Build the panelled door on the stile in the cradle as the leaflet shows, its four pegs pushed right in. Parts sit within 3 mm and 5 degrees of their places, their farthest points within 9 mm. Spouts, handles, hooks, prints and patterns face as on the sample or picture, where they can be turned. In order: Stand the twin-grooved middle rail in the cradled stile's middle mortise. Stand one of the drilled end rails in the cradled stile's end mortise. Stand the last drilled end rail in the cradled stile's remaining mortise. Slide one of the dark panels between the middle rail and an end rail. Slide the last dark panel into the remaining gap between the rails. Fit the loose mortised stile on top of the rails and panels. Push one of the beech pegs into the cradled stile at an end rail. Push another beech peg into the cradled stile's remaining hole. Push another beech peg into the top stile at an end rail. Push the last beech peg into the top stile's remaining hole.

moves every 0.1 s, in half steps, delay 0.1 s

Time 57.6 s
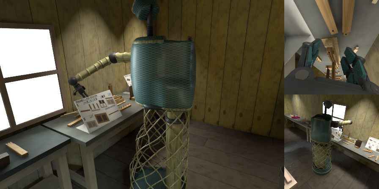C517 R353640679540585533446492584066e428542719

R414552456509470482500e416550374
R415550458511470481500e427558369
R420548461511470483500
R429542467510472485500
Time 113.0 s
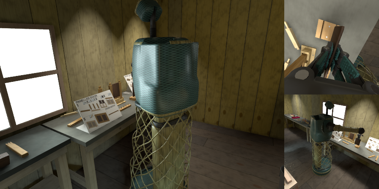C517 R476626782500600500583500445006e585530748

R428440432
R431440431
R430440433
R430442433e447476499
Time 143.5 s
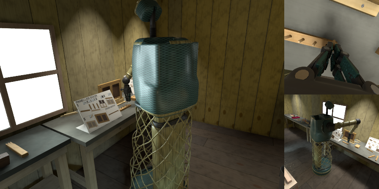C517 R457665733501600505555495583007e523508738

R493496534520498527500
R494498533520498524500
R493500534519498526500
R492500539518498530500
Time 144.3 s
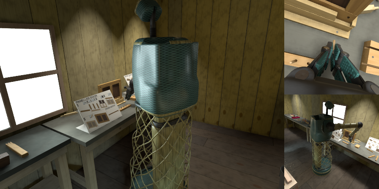C517 R453664749461586532555495583007e549521747

R487508532523498536500
R486510530522498538500
R487510525521500537500e579612492
R487512522521500537500
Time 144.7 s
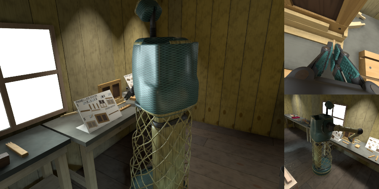C517 R449666755440568542555496583007e569545749

R484512518519500536500
R487514515518500533500
R491512513516500529500
R494508508512500521500
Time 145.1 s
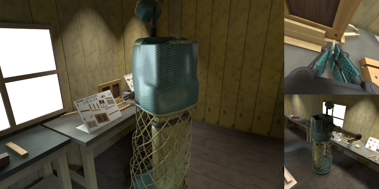C517 R446668759426545550555499583007e580566746

R498506506508500513500
hold
hold
hold
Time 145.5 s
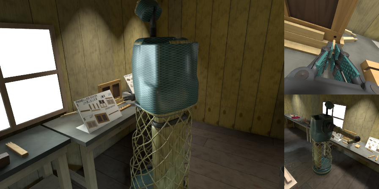C517 R445670760421534551555500584007e583574744

hold
R491498506
R485496511500498500500
R482496512
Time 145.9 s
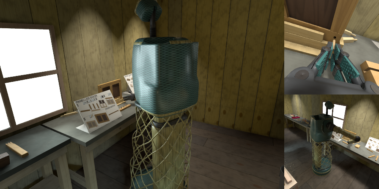C517 R444670761421534551555500584007e582574744

R483498510
R483500510
R482500512
R478498514
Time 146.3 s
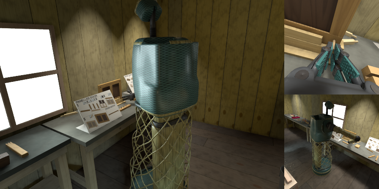C517 R441669763421534551554500584007e580574744

R471498521
R468498521
R469498520
R474496516
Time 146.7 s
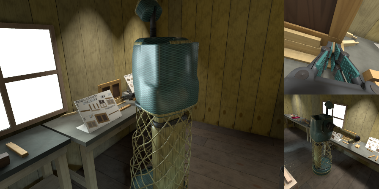C517 R438669765421534551554500584008e577574744

hold
hold
hold
R492498504
R497498500500500500510
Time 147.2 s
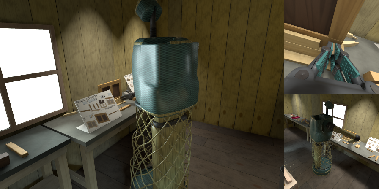C517 R437669766421535551554500584007e576574744

R498500499500500500508
hold
R498500503
R500500503
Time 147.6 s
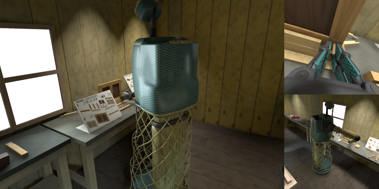C517 R437669765421535551554500584014e576574745

R508500499
R514500490
R523500482
R529500479
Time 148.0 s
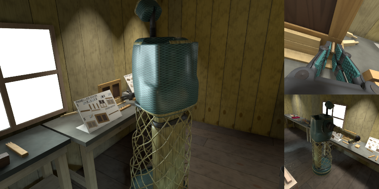C517 R439669765421535551554500584015e577574744

R527500483
R518500488
R507500493
R502500497
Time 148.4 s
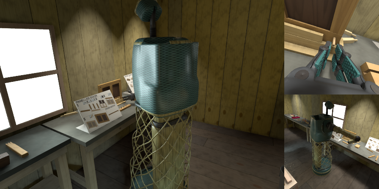C517 R444669761421535551554500584015e582574744

hold
R500498500500500500485
hold
hold
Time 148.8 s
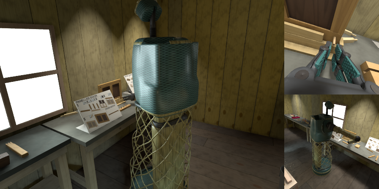C517 R445669761421535551554500584007e583574744

hold
R494500501
R487500508
R480500510
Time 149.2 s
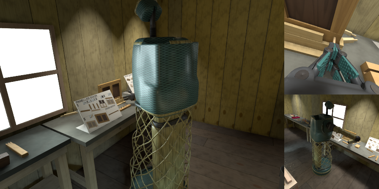C517 R444669761421535551554500584000e582574744

R476498513
R470498518
R462498522
R461500521
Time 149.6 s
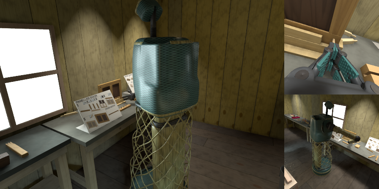C517 R442669763421534551555500584000e580574744

R464498519
R462496522
R458496524
hold
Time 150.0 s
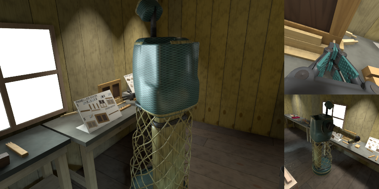C517 R441669763421534551555500584000e579575744

hold
R471498516
R488498506
R509498487497500498500
R528496468491504496500
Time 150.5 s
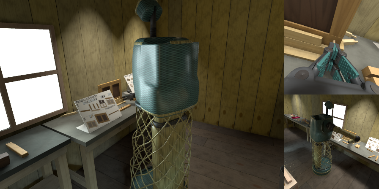C517 R441669763421534551555500584000e579574744

R531494453481508492500
R521486451474514489500
R511486451469516485500
R506490450467516484522
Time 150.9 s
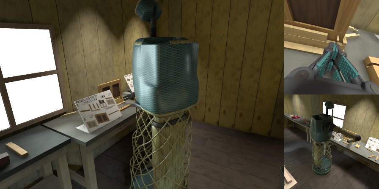C517 R445668755426545551560508580000e581569745

R504488453466518486500
R503488455466518486500
R500488458468516487500
R502490462468516487500
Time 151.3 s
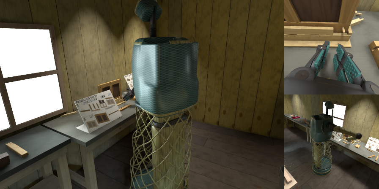C517 R447665745438564546571519568022e577560748

R504490466466516486500
R505490469466516486500
R504490473466516486500
R503492478466516486500
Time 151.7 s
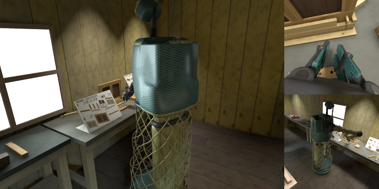C517 R448664738450579535580527553022e571551749

R502492480466516486500
R503494478466516486500
R504494481466516486500
R503496482466516486500
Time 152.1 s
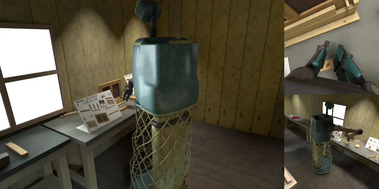C517 R449662733461590519588530536022e566542750

R503498482466516486500
R502498484468516487500
R502498484468516487500
R503498482465516487500
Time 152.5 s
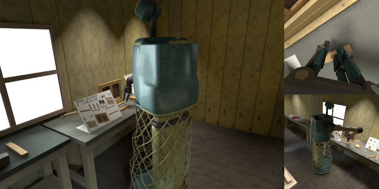C517 R449662729472596500594528518022e562537750

R501500481465516487500e504526501
R500500483468516487500e507534500
R500502483468516487500
R501502481467516488500
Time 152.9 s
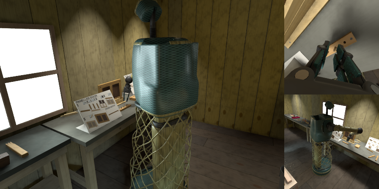C517 R450662725480596479598520500022e562541750

R501502481467516488500
R500502483467514488500
R500502483469514488500
R499502484474512489500
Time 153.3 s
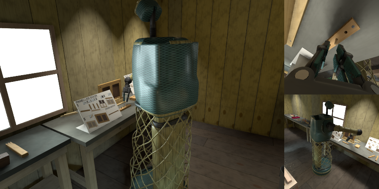C517 R450662722485589457598510485022e562549749

R499502487480508493500
R499500492488506496500
R501500496494504498500
hold
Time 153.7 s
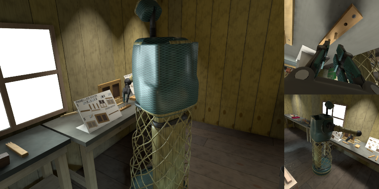C517 R450662719486582445597501477022e562555749

hold
hold
R499516502
R499532504
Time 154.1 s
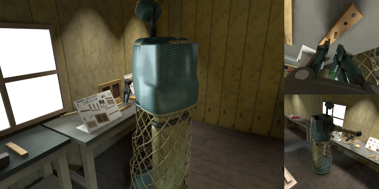C517 R450662719486582445597500476022e562555749

R500540503
R500534500
R501522498
hold
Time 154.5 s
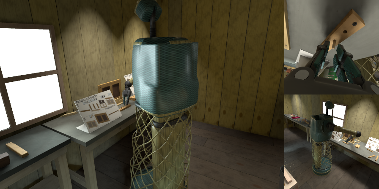C517 R450670720486582444597500476022e560559748

R500502500
R500500500500500500478
hold
hold
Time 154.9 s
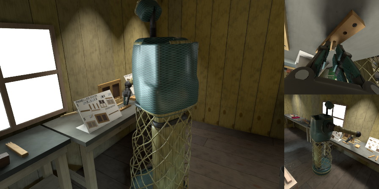C517 R450671720486582444597500476009e560560748

hold
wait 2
R500484500
R498468499
R494464501503498510500
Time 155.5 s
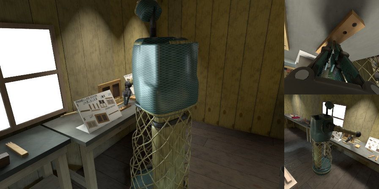C517 R450670720486582444597500476007e561559748

R489472505506496519500
R486484510507494527500
R482492512508494533500
R479494509509494536500
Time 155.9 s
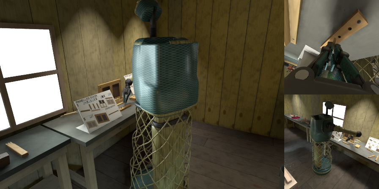C517 R448664721478582447597513480007e566557748

R477492505508494537500
R475494497508496537500
R471494492509498536500
R466492486511498537500
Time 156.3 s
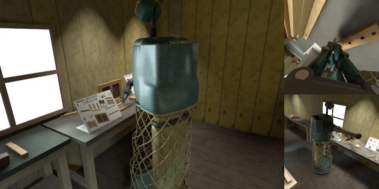C517 R443662722458576451591540485007e574563747

R462492478509500539500
R460490469509502539500
R456490461511502537500
R451490455513504536500
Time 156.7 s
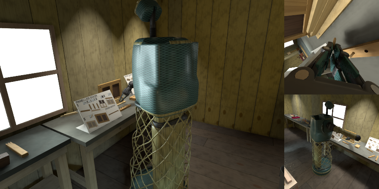C517 R435661718439566456576564490007e580572745

R447492447513506536500
R445496443514508535500
R445498443517510532500
R448500446516510529500
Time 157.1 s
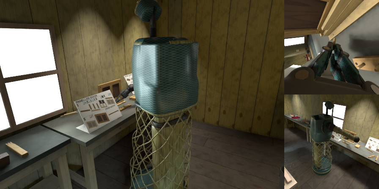C517 R424659708422552464557582495007e578580742

R452502451516508526500e399436521
R456508459520510524500e388436516
R457512467523512523500e390462503
R458520473525516523500e410496492
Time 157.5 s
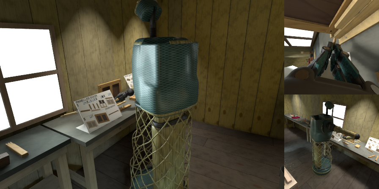C517 R414660697411538476539592503007e559571746

R461522479527516521500
R465526487526514519500
R469524492526512516500
R477522494521510512500
